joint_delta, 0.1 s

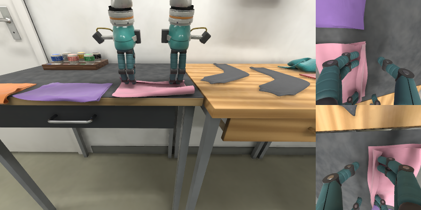R joints 103 42 -71 87 -108 83 66, 601 -53 832, 25 2 -97, -97 -2 -25, 42, tips 0 -30 146, 12 30 147, -12 29 147. L joints 104 47 -73 89 -106 81 66, 605 89 831, 26 0 -97, 97 0 26, 43, tips 0 31 146, 12 -30 147, -12 -30 147. Torso joints 392. Base. Head 0 29. Camera 188 0 944, 88 0 -48, 0 -100 0

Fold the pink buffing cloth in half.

R504504505503512508493479t500513500i500488500m500487500 L504503504504509509500479t500487500i500512500m500512500 B500500500 E500500
